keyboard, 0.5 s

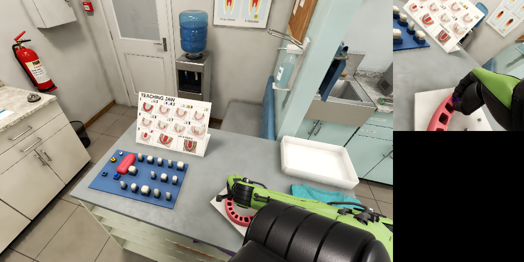R 153 726 405, 5 100 3, 3 -3 100, 6, tips 14 35 124, 24 56 126, 6 55 126, -10 40 66. Base. Head -42 42. Camera 781, 0 67 74, 100 0 0

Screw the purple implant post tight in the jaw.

> w1 k1 e25 j4 x6 thumb 2 17 -6 index -2 -8 -3 middle -1 -8 -5 ring 0 0 -5
